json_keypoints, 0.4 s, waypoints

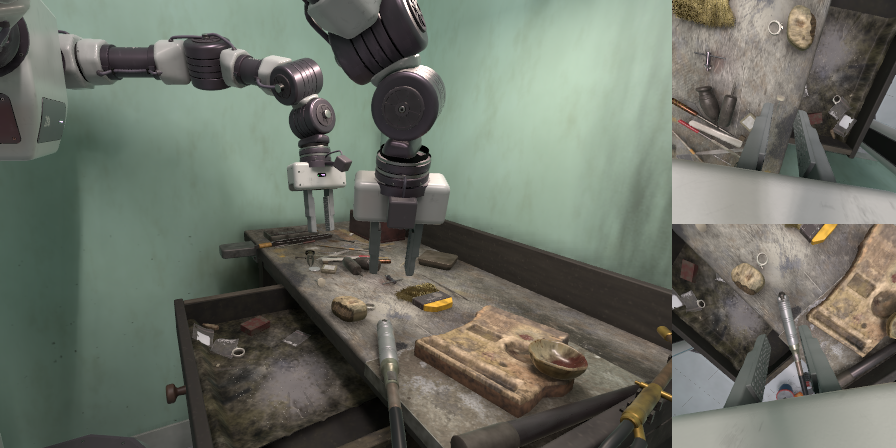R 559 -414 891, 13 23 -96, 86 -51 0, 38. L 569 -161 878, 1 -24 -97, -100 0 0, 28. Camera 272 -798 1076, 45 86 -25, 89 -45 3
{"right": {"points": [542.6, -442.0, 1006.7, 533.9, -399.8, 891.1, 583.6, -429.1, 891.1]}, "left": {"points": [567.9, -133.0, 995.0, 544.6, -161.6, 878.3, 592.5, -161.4, 878.6]}}

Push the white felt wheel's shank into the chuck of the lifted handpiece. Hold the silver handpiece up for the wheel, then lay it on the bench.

{"right": {"points": [542.1, -442.4, 942.1, 533.4, -400.2, 826.4, 583.1, -429.5, 826.4]}, "left": {"points": [568.0, -132.9, 930.8, 545.0, -161.7, 814.1, 592.9, -161.6, 814.5]}}
